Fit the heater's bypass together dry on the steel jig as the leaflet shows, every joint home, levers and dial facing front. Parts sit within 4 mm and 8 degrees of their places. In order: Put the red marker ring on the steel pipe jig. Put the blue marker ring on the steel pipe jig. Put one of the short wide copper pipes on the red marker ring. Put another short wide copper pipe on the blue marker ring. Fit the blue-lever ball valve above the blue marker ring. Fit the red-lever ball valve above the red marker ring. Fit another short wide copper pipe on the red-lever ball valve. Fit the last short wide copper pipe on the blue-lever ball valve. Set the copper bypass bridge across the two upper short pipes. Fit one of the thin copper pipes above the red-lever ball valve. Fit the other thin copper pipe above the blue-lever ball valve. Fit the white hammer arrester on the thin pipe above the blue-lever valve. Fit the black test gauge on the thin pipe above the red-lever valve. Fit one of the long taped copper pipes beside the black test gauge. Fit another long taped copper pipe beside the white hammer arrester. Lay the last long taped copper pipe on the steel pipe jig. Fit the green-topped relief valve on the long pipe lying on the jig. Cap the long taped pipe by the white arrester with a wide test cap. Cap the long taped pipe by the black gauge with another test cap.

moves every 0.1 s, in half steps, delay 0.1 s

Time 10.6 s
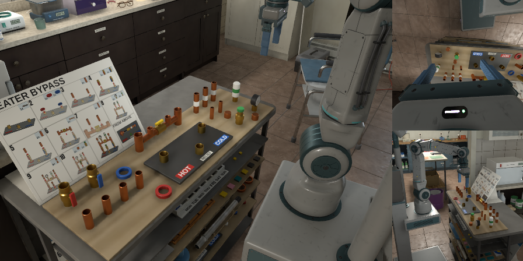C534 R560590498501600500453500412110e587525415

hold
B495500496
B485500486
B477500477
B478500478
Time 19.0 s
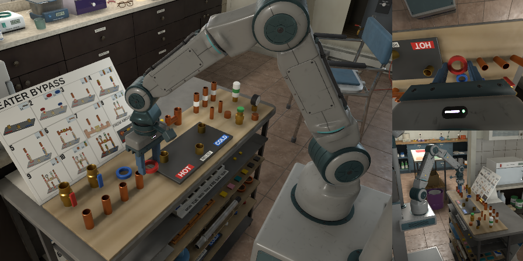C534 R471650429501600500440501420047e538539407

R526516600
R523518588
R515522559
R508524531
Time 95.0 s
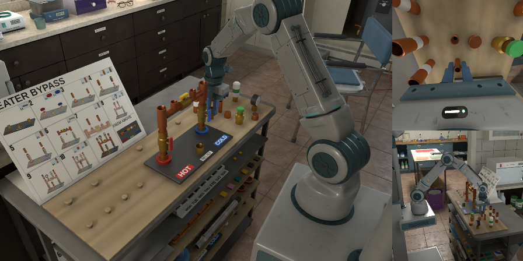C534 R519663517501600500580499440015e549549455

hold
hold
R500484500
R499466498
R495440493
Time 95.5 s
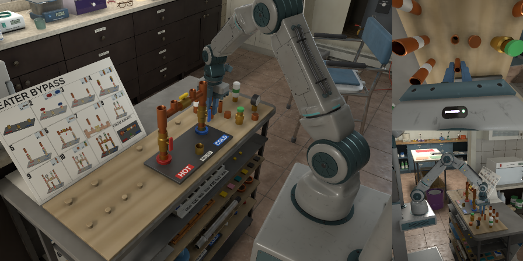C534 R519661517501600500580499440015e549548454

R491424484
R486408476e513466452
R482402471
R481400469
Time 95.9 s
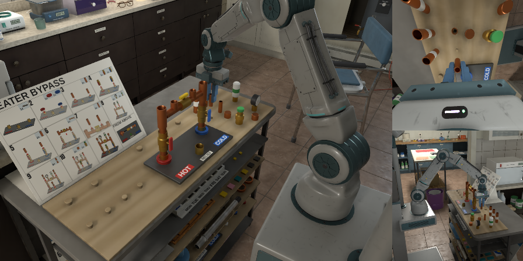C534 R516641512500600500580500440015e553540444

R483400468
R480400467
R480402467
R481406469
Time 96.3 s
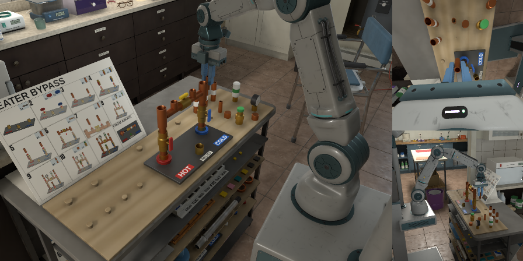C534 R512623506500600500580500440015e557536437

R481414469
R479436465
R476462458
R466482445
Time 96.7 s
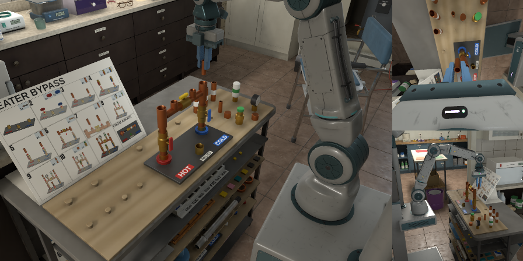C534 R507607498501600500580500440015e561532430

R455494428
R448500415
R448500409
R448500409
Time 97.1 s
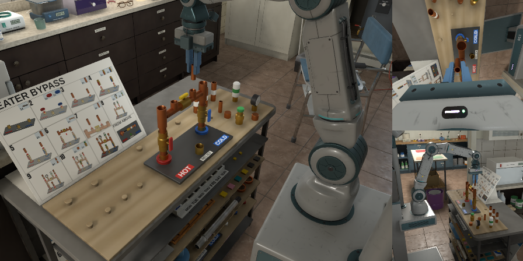C534 R497606482501600500580500440015e561530424

R448500411
R452502420
R461506432498500501500
R475512456
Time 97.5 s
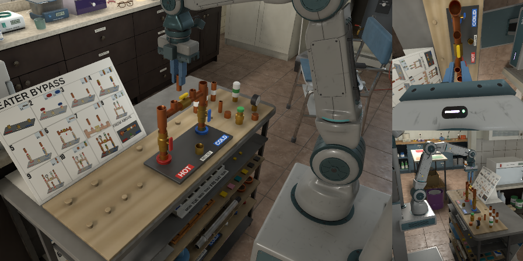C534 R488606466501600500580500440015e561530420

R486518476
R494514492
hold
R500500500
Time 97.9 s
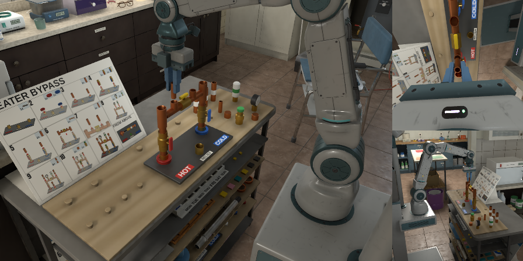C534 R485609462500600500580499440015e560530419

hold
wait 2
R501510502
R501520502
R501526502
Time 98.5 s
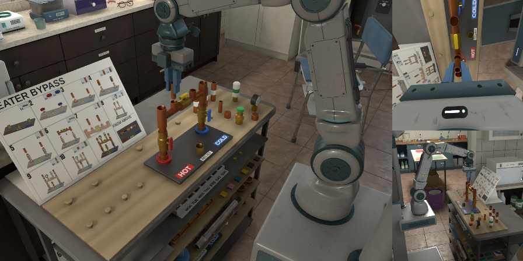C534 R485610462500600500580500440015e560530419

R502524499
R500522500
R500518500
R500510500
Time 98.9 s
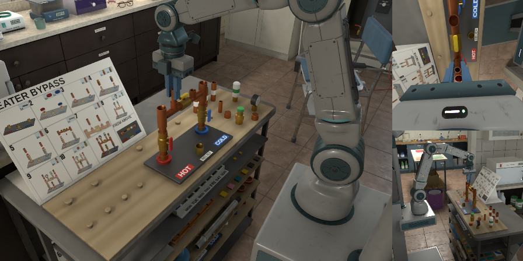C534 R485615462500600500580499440015e558531420

hold
hold
R500504500499500498512
hold
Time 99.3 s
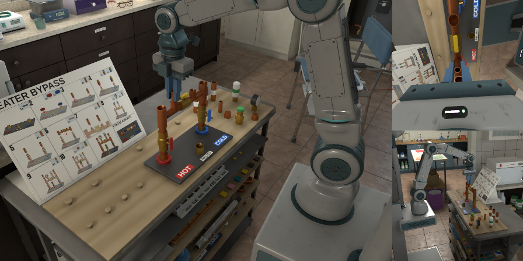C534 R485616462500600500580500440016e558531420

hold
hold
R501494502
R501474502
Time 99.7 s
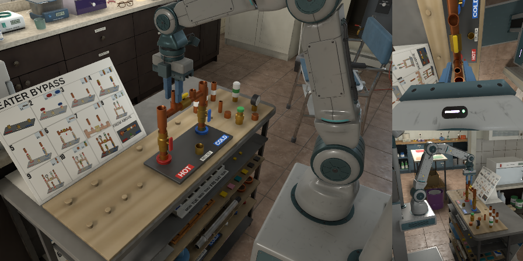C534 R485616462501600499580499440027e558531420

R502454504
R510450513
R518460529499500503500
R534480555497500503500
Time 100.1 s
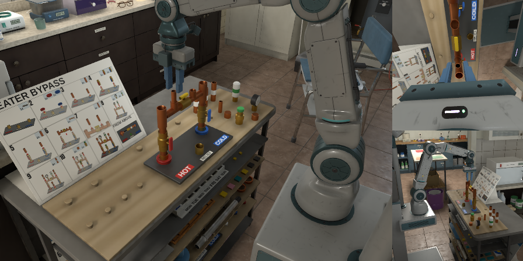C534 R487607465500600499580499440027e561530420

R549498577495500504509
R556512589494500502500
R558518595495500504500
R558522595495500504500
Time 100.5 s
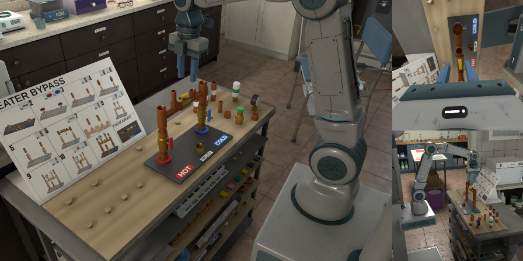C534 R497608480498600496580499440036e562530423

R558522595495500504500
R556524589495500504500
R551530581495500504500e487518542
R547550572
